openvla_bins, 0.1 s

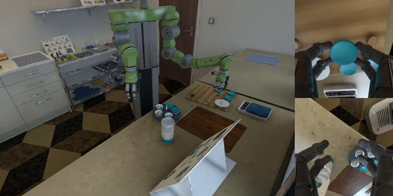R -82 -25 1022, 5 84 54, 16 -54 82, 57, tips 18 -37 146, 18 36 147, -18 36 147, -18 -36 147. L 567 -61 1349, 4 84 53, 77 -37 52, 43, tips 19 29 146, 18 -30 146, -18 -30 146, -18 29 146. Base. Camera 759, -5 -84 -54

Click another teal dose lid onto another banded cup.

128 128 128 128 128 128 115 128 128 128 128 128 128 128 128 128 128 128 128 126 128 127 128 128 128 57 128 128 128 128 128 128 128 128 128 128 128 128 128 128 128
